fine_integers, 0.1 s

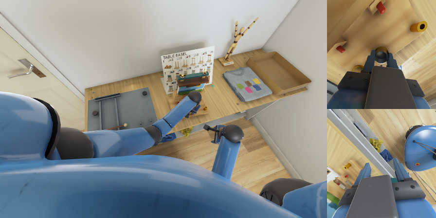R 360 -244 854, 25 -2 -97, -97 2 -25, 66. L 537 -94 790, 17 -8 -98, -44 -90 0, 35. Base. Camera 94 14 1558, 47 10 -88, 21 -98 0
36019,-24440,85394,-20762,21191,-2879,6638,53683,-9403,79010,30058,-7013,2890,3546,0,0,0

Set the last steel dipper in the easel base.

36019,-24448,85411,-20762,21191,-2877,6638,53588,-9328,78882,30035,-6999,2761,5046,6,10,-1
